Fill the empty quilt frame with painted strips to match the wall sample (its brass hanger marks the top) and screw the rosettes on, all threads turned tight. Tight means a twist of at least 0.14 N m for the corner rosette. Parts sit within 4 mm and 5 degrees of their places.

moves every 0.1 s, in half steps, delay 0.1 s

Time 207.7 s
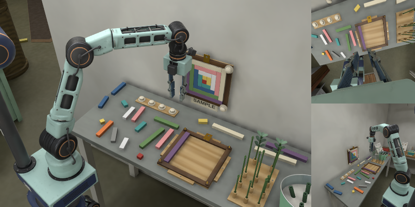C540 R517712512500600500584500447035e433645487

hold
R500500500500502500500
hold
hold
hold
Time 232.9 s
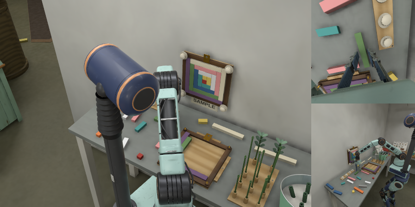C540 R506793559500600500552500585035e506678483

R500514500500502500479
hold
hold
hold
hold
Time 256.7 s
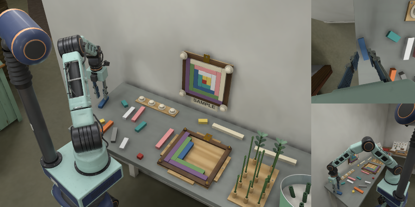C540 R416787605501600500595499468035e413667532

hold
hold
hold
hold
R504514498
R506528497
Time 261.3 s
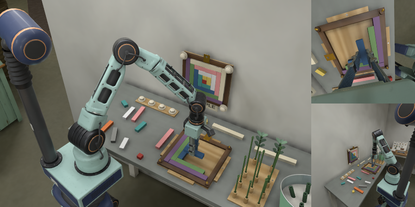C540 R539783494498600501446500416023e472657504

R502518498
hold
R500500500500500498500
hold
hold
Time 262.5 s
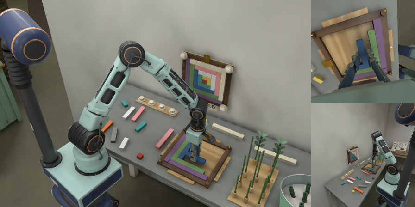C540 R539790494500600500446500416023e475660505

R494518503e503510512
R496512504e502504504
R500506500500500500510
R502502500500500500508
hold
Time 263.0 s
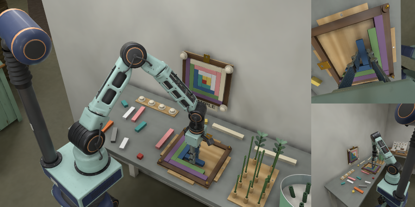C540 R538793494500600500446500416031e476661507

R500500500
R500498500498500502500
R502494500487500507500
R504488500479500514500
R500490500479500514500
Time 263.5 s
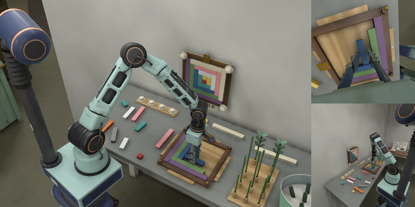C540 R538792495495600492446491416031e476665512

R497496494483500510500
R490500483
R484500476
R484500478
R489500487
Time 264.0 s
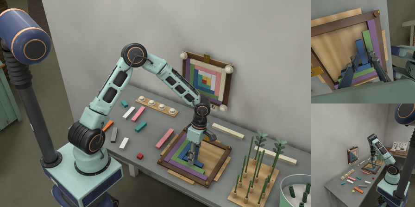C540 R535791490490598485447482417031e476666514

R496498498
R502496504
R504486504
R502478502
R500482502
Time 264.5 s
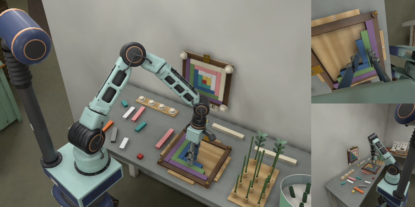C540 R535788491490598485446482417031e474665514

R500494502
hold
hold
R496482504500500500504
R487466513500498500500
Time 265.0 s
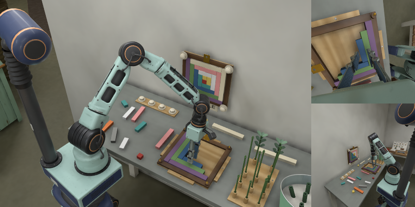C540 R535786491490598485447482417034e473664514

R460468538502484500500
R433480564502468498500
R420490576504456498500
R418496578506448499500
R418500578508440499500e431466483
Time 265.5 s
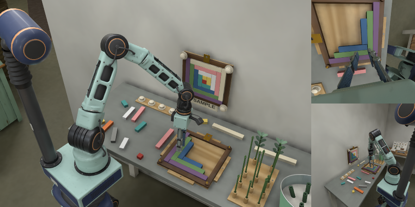C540 R518781508497599486475486404035e455653511

R416500580508436501500e440470480
R415500582508434501500
R418500580508434503500
R418500580508434505500
R418500580508436505500
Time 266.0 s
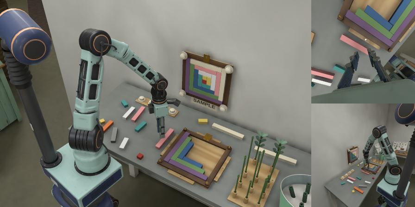C540 R495781530503600493536492407035e442646505

R418500578508440505500
R418502576508444505500
R424510575508452505500
R436520562506462505500
R460526538502478504500
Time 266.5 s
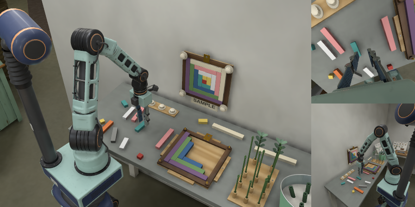C540 R474783550501600500576499435035e437646506

R482526518502490502500
R495516506502498502500
R500506498
hold
hold
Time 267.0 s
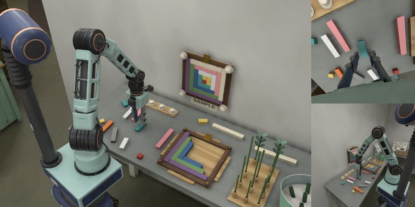C540 R472787552500600500579500439035e438648510

R500500500
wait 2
R504514502
R506528505
R505532507
R504528504502500500500
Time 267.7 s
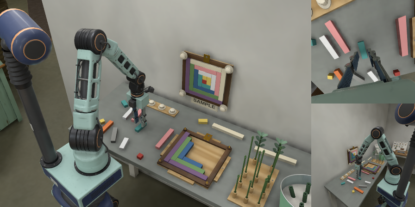C540 R473791553500600500579500438035e439650513

R500522500
R500514498500500500479
hold
hold
R500500500
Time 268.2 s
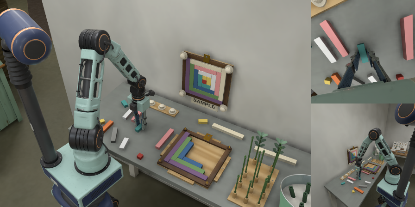C540 R473795553500600500579500438024e441652515

hold
hold
R500496500
R500480500
R502460496
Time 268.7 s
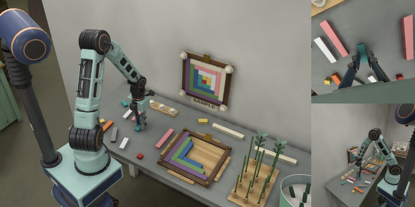C540 R473794553500600500579500439023e440651514

R520436484e483470452
R541424468500498500500e492466441
R565444450500496500500
R587474436
R596492429498498500500
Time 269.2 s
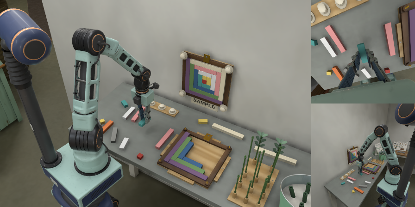C540 R484779545500600501580501440023e442644502

R596498429498496500500
R594500427498496498500
R596500427498496498500
R596500429500496498500
R593500431500496500500
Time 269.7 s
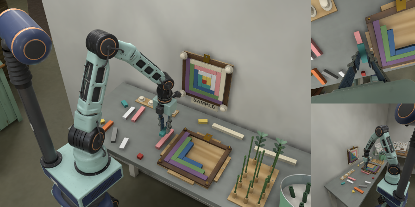C540 R510778525500600501582501443023e455646498

R596502429498496500500
R596504429498496498500e554522499
R585512434
R572522445500498498500
R546528466
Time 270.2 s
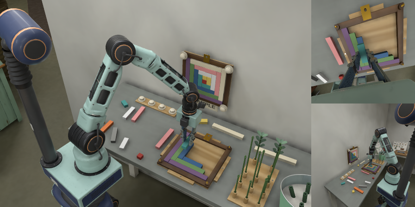C540 R534780506499600500584501446023e471653497

R519526488
R504516498
R500506500
hold
hold
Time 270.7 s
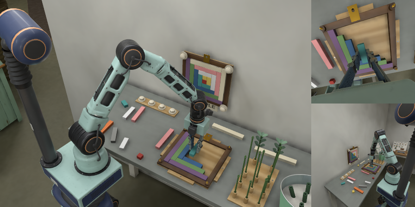C540 R539785503500600501584500446023e474655497

R500500500
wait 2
R500510500
R500520500
R500526500
R500524500
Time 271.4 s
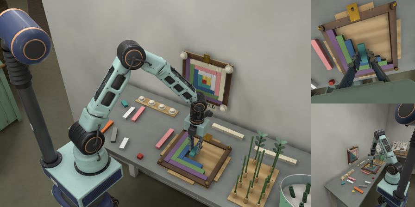C540 R539788503500600500584500446023e476656498

R498522498500500500500
R497518494
R498512496
R500506500500500500510
R500502500500500500508
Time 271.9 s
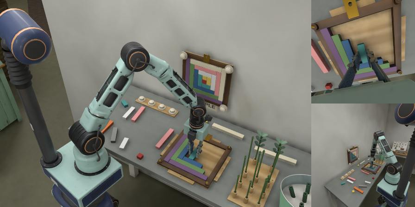C540 R538793502500600500584500446023e479658498

hold
hold
R500500500502500502500
R502494500507500513500
R504488500514500523500
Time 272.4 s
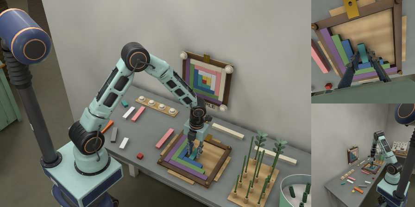C540 R538793502498600502584503446031e480659497

R502490500514500521500
R494494503511500515500
R483498512
R477500514
R477500512
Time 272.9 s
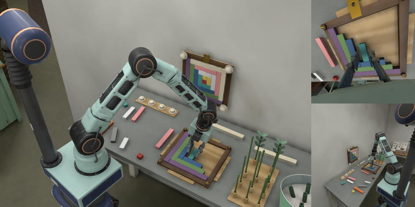C540 R537791504484598510583519447031e484660493

R485500507
R496500502
R502496498
R504486496
R504476496
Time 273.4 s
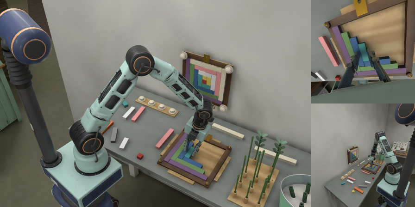C540 R534790504484598510583519447031e482659493

R502482498
hold
hold
R497482506500500500504
R488466515
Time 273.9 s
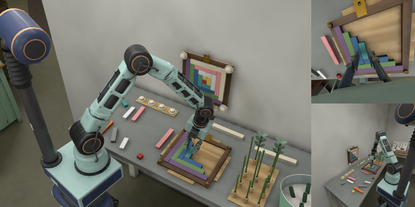C540 R535787504484598510583519447031e481657493

R462468540500492500500e458478514
R435480568498484498500
R423490583496480498500
R421496587498476496500
R421500587498474496500
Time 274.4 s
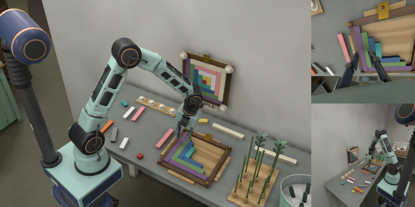C540 R520781520485599507589516457035e467651498

R419500586498472496500
R421500585498470496500
R421500587498468496500
R421500587500468496500
R421500587500468496500
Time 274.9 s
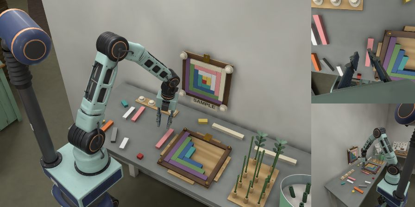C540 R499781544489599502598511484035e456649504

R421498587501466494500
R421498589501466494500e458508536
R423500587501468494500
R421500589503468494500
R421500585502470496500
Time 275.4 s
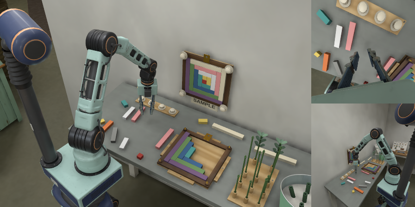C540 R477781568495600499599506515035e445652514

R421500587502470496500
R423500587502472496500
R423502587502476496500
R428510579502480496500
R437522568504484498500
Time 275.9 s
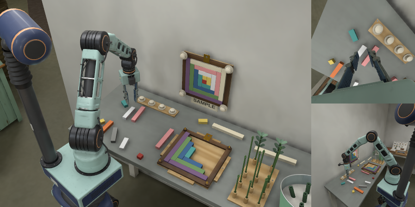C540 R456781592499600499592501540035e437659525

R461528544504488498500
R484526519
R496516504
hold
hold
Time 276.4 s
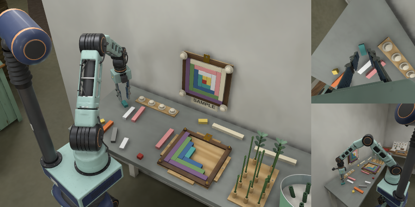C540 R448787600500600500589500546035e435663530

hold
hold
hold
hold
R500516500500498500500
R498530502
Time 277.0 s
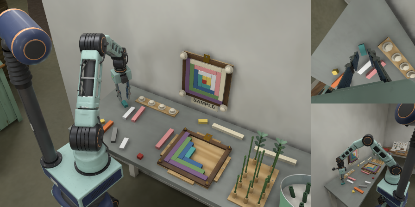C540 R448788600500600501589500546035e436664530

R498536502e494518518
R498530502
R498522500500498500500
R500512500
R502506500
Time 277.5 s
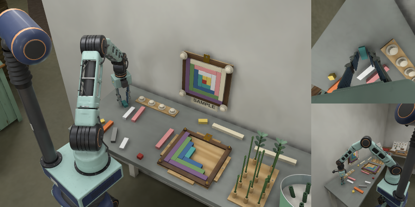C540 R448795600500600500588500547035e435667534

hold
hold
R500500500500500500479
hold
hold
hold
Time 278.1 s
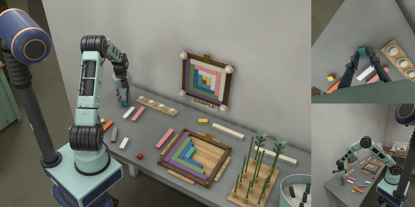C540 R448795600500600500588500547024e435668534

hold
hold
R500496500
R500480500
R500460500
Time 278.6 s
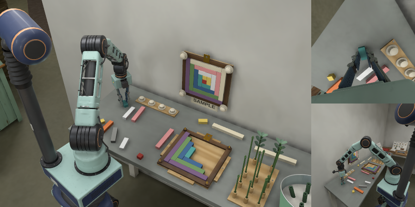C540 R448795600500600500588500547023e435667533

R500436500
R500422500
R500436500
R500460500
R500482500
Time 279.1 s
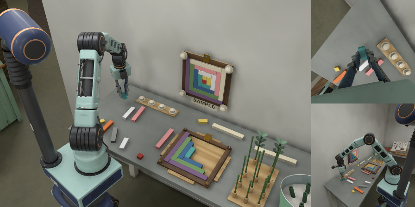C540 R448778600500600501588500547023e435660526

hold
hold
hold
B500499500
B500496500
B501491500
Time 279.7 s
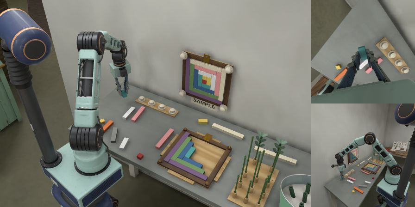C540 R448777600500600500588500547023e435660526

B501487500
B502483500
B502479500
B502475500
B503472500
